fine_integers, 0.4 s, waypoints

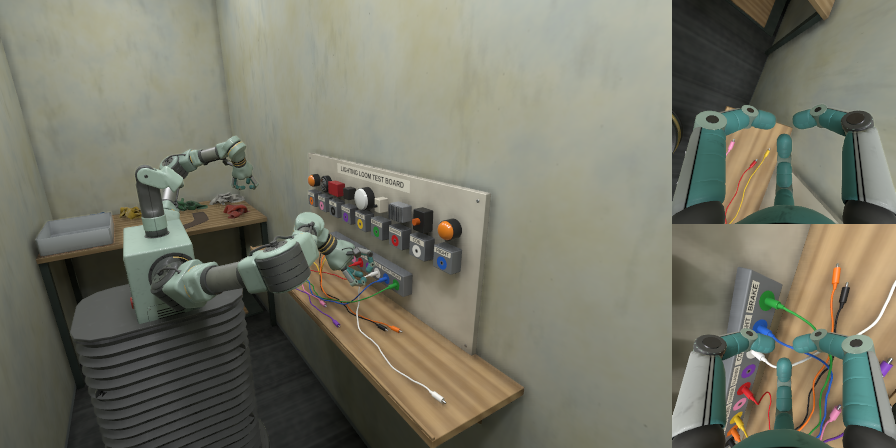R 553 -318 135, 68 -18 -71, -69 19 -70, 23, tips 0 -20 133, 17 10 133, -16 10 133. L 435 483 283, 29 51 -81, 40 71 58, 22, tips 0 19 133, 16 -10 133, -17 -9 133. Base. Camera 4 -1182 640, 44 84 -31, 88 -48 -4
55332,-31844,13546,-15459,20244,-8226,2269,0,-1951,13275,1668,992,13308,-1644,975,13270,43545,48306,28296,7203,27549,8867,2222,0,1931,13294,1613,-963,13295,-1683,-930,13262,0,0,0

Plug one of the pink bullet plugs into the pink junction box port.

50403,-22900,13644,-10477,25093,-9235,2242,0,-1957,13283,1662,978,13315,-1660,974,13271,43548,48393,28254,7202,27552,8842,2206,0,1924,13294,1599,-964,13301,-1663,-966,13272,8,-4,-2
